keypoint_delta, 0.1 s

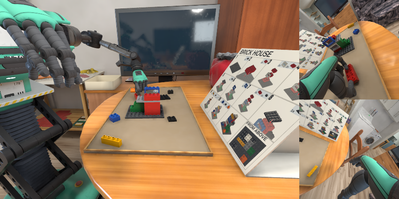R -182 48 273, 0 100 0, 91 0 -43, 96, tips 15 -12 123, 21 106 124, 4 107 126, -13 107 122, -28 104 102. L -73 261 798, 1 100 -3, -24 3 97, 22, tips 17 -21 107, 17 -72 108, 7 -45 63, -10 -43 56, -22 -42 51. Base. Camera 287, -1 34 94, 100 3 0

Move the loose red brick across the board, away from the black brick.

R500500500t500500500m500500500r500500500 L499482499499501505502501494t499505501i499494500m500501503r500501502l500501501 B500500500
